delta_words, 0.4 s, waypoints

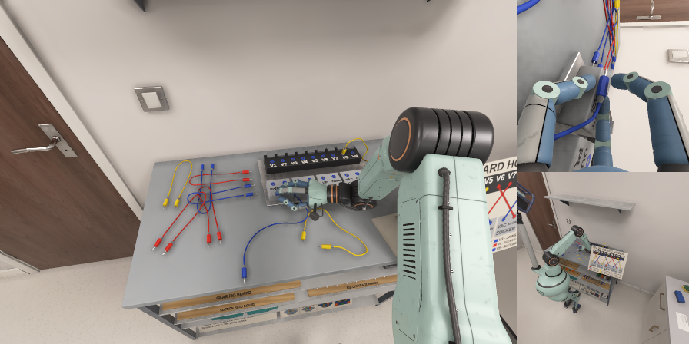R 80 608 462, -94 27 23, -9 -81 58, 22, tips 0 -19 146, 17 10 147, -17 10 146. Base. Camera 1523, 0 74 68, 100 0 0

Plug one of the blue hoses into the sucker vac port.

R right 0 close 22t500507500i492495500m507496500 B500500500
